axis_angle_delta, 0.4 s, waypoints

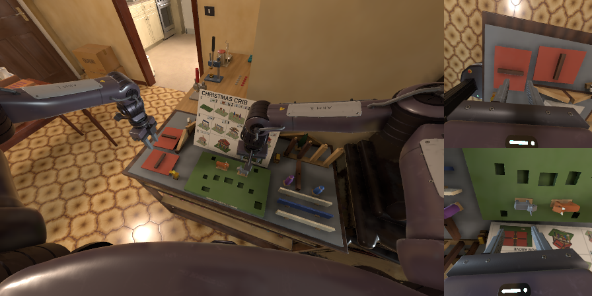R 503 -89 126, 23 -6 -97, 14 99 -3, 58. L 544 359 143, 0 0 -100, 99 -17 0, 36. Base. Head 4 52. Camera 132 6 674, 61 5 -79, 7 -100 0

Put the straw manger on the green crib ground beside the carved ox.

right position: 1.0 -6.6 -0.2; rotation: -0.15 0.22 0.96 27.6
left position: 0.0 0.1 0.0
base: 0.0 0.0 0.0
